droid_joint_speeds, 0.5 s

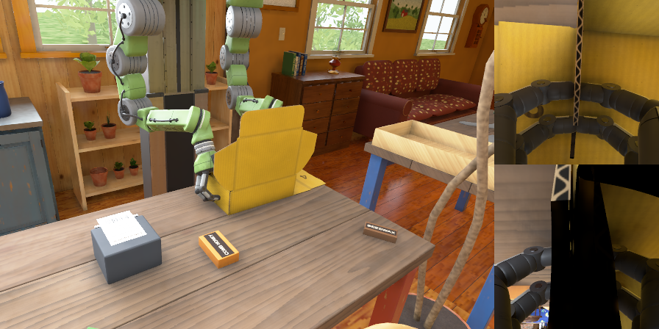R joints -16 -32 30 105 147 83 83, 459 -129 19, 57 0 -82, 0 100 0, 9, tips 19 -13 131, 18 12 131, -18 11 131, -18 -14 131. L joints -16 -32 53 83 27 -104 139, 454 111 12, 31 0 -95, 1 -100 0, 0, tips 18 6 130, 18 -8 130, -18 -5 129, -18 5 129. Torso joints 697. Base. Camera 1185 -612 538, -71 57 -41, 60 80 7

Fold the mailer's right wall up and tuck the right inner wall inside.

[0.00, -0.01, 0.01, 0.01, -0.01, 0.02, -0.01, 1.00, 0.000, 0.035, -0.029, 0.000, -0.055, -0.046, 0.000, -0.057, -0.045, 0.000, 0.052, -0.046, 0.00, 0.00, 0.00, 0.00, 0.00, 0.00, 0.00, 1.00, 0.000, 0.000, 0.000, 0.000, 0.000, 0.000, 0.000, 0.000, 0.000, 0.000, 0.000, 0.000, 0.000, 0.000, 0.000, 0.000]
